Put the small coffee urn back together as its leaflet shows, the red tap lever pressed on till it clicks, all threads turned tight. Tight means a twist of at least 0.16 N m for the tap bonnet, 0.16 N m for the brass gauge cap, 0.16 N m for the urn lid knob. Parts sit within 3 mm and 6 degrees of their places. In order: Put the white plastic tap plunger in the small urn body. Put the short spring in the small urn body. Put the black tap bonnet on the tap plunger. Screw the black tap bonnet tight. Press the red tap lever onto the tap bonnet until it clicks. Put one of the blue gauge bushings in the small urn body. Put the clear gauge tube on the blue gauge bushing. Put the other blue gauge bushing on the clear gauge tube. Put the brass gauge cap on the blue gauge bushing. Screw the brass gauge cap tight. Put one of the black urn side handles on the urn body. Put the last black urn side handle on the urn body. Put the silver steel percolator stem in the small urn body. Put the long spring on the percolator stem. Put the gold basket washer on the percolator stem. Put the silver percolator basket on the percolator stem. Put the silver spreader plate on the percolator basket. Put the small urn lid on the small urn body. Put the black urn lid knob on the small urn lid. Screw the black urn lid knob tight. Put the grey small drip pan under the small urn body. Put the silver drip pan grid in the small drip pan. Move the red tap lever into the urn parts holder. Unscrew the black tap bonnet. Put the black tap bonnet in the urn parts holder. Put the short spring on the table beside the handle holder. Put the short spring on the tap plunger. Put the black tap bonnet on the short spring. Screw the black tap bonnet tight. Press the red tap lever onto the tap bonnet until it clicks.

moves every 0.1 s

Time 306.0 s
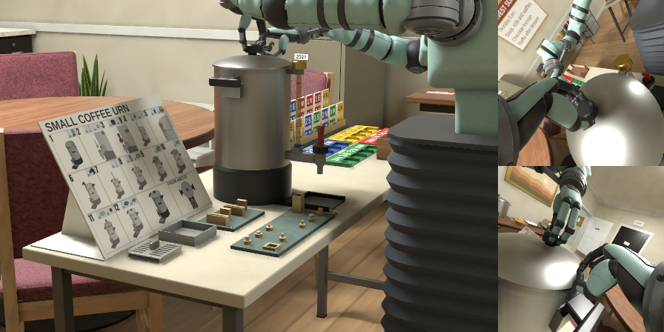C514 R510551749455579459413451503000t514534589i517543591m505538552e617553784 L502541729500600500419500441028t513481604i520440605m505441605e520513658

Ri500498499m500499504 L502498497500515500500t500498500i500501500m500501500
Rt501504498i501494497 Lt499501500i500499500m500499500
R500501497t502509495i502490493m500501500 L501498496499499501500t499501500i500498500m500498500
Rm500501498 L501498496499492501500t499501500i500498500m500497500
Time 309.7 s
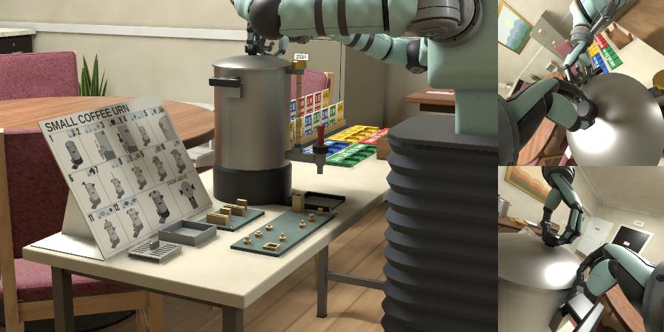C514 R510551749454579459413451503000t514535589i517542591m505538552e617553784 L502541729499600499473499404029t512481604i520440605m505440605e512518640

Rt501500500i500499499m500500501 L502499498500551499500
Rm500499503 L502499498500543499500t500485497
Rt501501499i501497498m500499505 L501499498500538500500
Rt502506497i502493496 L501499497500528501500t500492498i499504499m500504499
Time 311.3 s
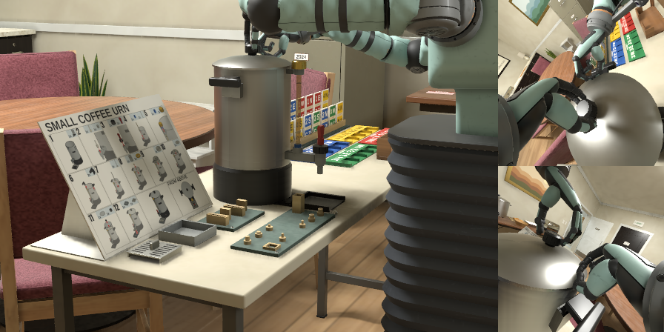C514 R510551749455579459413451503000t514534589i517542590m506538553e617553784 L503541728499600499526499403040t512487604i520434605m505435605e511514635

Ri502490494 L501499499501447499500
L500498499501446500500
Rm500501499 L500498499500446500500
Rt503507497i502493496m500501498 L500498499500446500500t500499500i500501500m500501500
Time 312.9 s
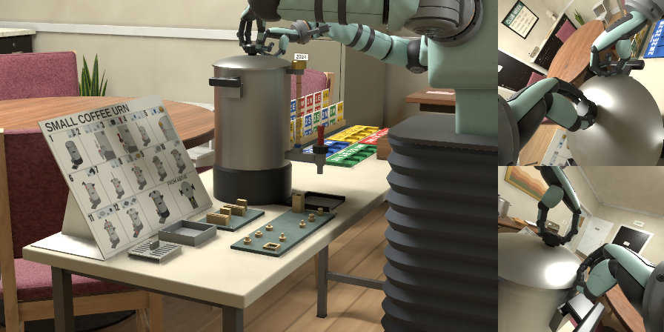C514 R510551749455579459413451503000t514534589i516542591m506538553e617553784 L503541729500600499549499413029t512481604i520439605m505439605e511511635

Ri502490494 L500499498500554499500
Rt502508497i501492496m500500499 L500499499500554499500
Rt502502500i501497499m500501498 L501499498501555499500
Rt501500500i500499499m499500500 L501499498501554500500
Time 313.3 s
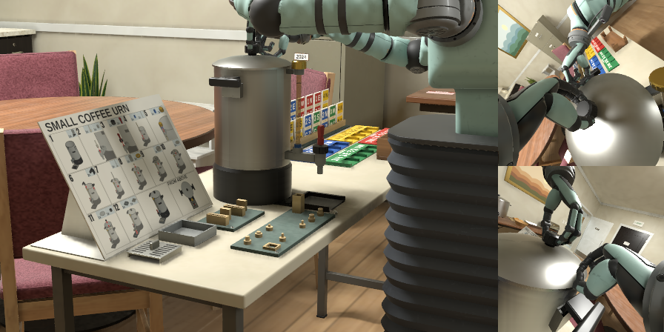C514 R510551749454579459413451503000t514534589i517542591m506538552e617553784 L502541729501600499468499405029t512481604i520439605m505439605e513517640

Rm500499502 L501499498501549500500
Rm500499504 L501499498500542500500
Rt501505498i501494497m500499504 L501498499500537501500t501487497i500508499m500507498
Rt502509496i502490494m500500502 L502498498500524501500t500494499i500503499m500503499
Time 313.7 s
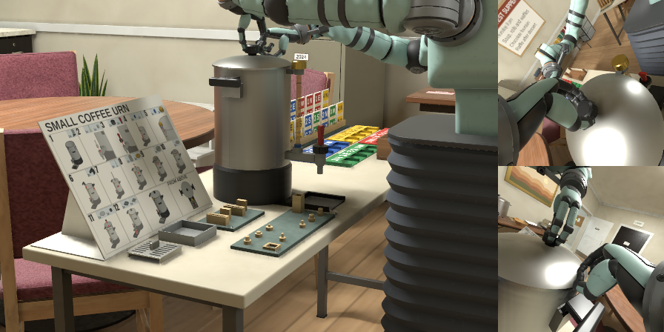C514 R510551749455579459413451503000t514534588i516543590m505537555e617553784 L502541729501600501416501445029t513481604i520439605m505440605e522511660

Rt502510496m500500499 L502498497499509501500t499500500i499500500m500499500
Ri502490494 L501498497t499500500i499498500m500498500
Ri502489494m500500498 L501498497499498501500t500501500i500497500m500497500
Rt503510495 L500498497500487501500t500501500i500497500m500497500e487516483
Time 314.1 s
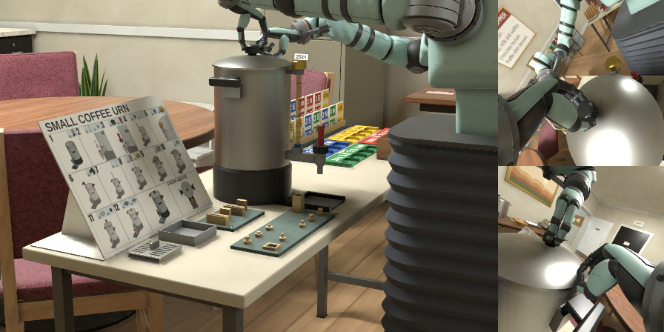C514 R510551749454579459413451503000t513535589i516542591m505537554e617553784 L503541729500600500413500452033t512484604i520438605m505438605e524509664

Rm500501499 L500499498500472500500t500502500i500496500m500496500
L500499497500463500500t500502500i500498500
L500499497500456500500
L500499497501449500500
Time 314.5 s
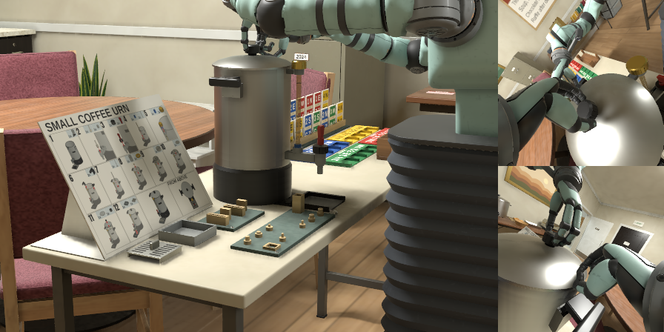C514 R510551749454579459413451503000t514534589i516542591m505538553e617553784 L503541729500600499449499414039t512486604i520435605m505435605e515519646

R499501497 L501499498501446500500
L501499498501446500500t501501500i500499500
L500498499501447500500e496486489
L500499499501447500500
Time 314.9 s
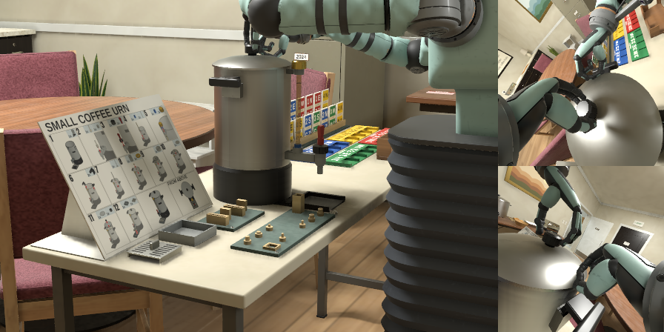C514 R510551749454579459413451503000t514534589i516542591m505538553e617553784 L503541729500600499529499404040t512487604i520435605m505434605e511516635

L500499499501446500500
L500498498501446500500
L500498498500446500500
L500498499500446500500t500498500i500502500m500502500
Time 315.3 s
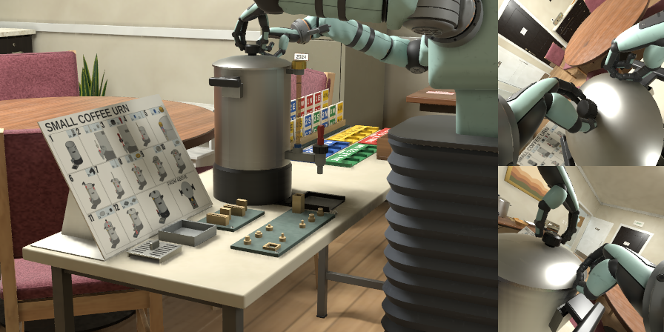C514 R510551749454579459413451503000t514534589i516542591m505538553e616553784 L503541729501600500590499457040t513487604i520434605m505434605e514504644

L500498499500446501500t500495500i500505500m500505500
L500498498499449501500
L500498498499466500500t500495500i500505500m500505500
L501498498499486500500t500496500i500499500m501500500
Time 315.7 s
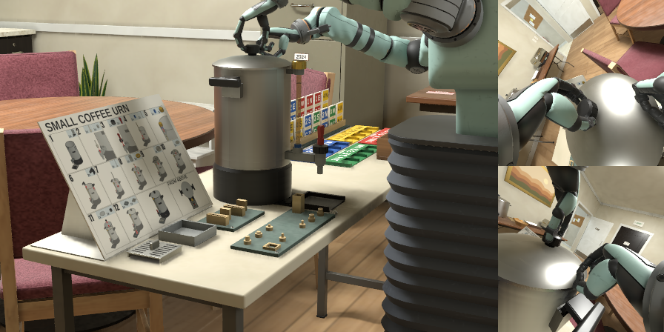C514 R510551749454579459413451503000t514534589i516542591m505538553e616553784 L503541729500600500597500525032t512483604i520438605m505438605e523494659

L500499497t501496499i500502499m500502499
Lt501490498i499505499m500505498
R499501497 Lt502485496i499509498m499508497
Li499508499
L500499498501502500500t501484496i499508499m500508498
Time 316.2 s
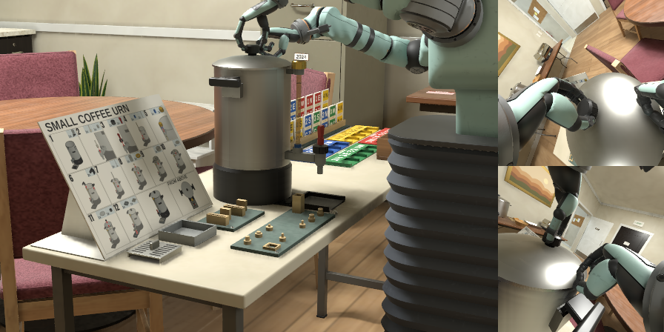C514 R510551749454579459413451503000t514534589i516542591m505538553e616553784 L503541729500600500596500527030t513481604i520439605m505439604e524493660

L500499498501521500500
L500499498500542500500e476527467
L500499498500552499500
L500499498500555499500
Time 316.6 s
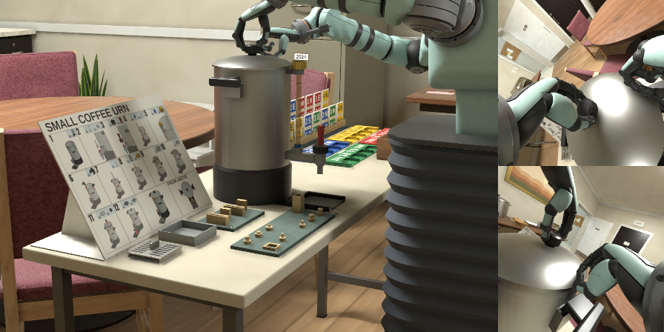C514 R510551749455579459413451503000t514534589i516542591m505538553e616553784 L503541729500600500597500475029t513481604i520439605m505439605e516502648

L501499498500555500500
L501499499501555500500
L501499499501555499500
L501499498500555499500
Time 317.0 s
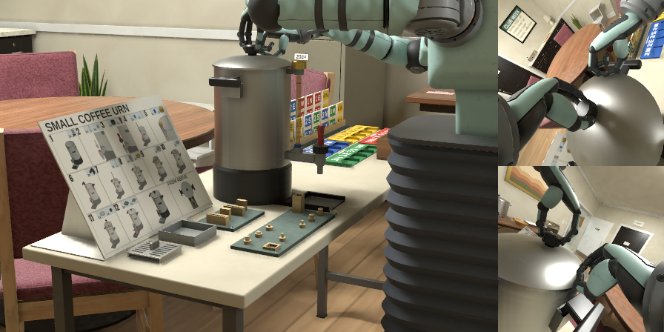C514 R510551749455579459413451503000t514534589i516542591m505538553e617553784 L503541729500600499546500411029t512481604i520439605m505439605e511515636

L501499498500554499500
L501499499500554500500
L501499499501554500500
L501499498500554500500
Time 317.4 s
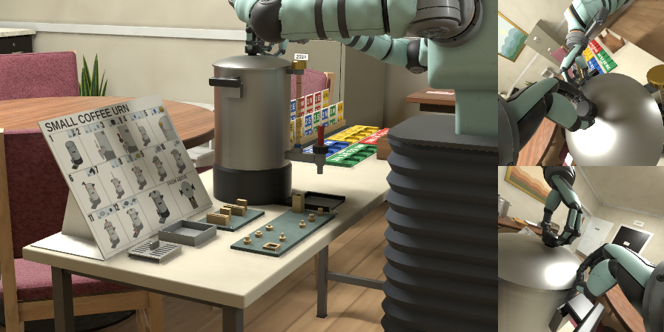C514 R510551749455579459413451503000t514534589i516542591m505538553e617553784 L502541729500600500465500406029t512481604i520439605m505439605e513520642

L501499498500548500500
L501499499500541500500
R500501497 L501498499499535501500t502488498i500506499m500506499
L502498498499522501500t500495499i500502499m500502499
